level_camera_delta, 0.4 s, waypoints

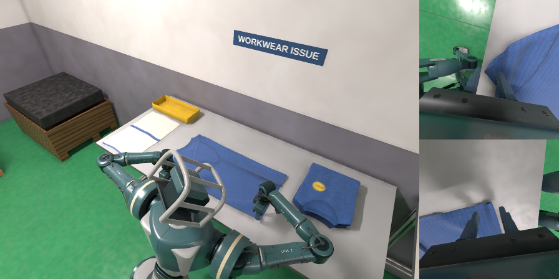R 255 1079 667, -2 100 1, -58 -1 -81, 44. L -217 1076 866, 0 100 0, 57 0 82, 36. Base. Camera 1923, 0 66 75, 100 0 0

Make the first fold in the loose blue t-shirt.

R499528501500501500500 L501528500501500499500 B500500500
